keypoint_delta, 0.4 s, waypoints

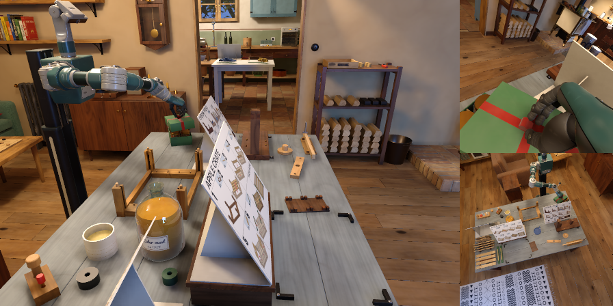R -294 483 1654, -1 97 23, 92 -8 38, 11, tips 15 32 124, 23 59 125, 6 58 125, -10 42 56, -22 42 51. Base. Camera 656, -1 40 92, 100 1 0

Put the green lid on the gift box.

R506514527520499505502500492t502516494i499491497m500492496r500500500l501499501
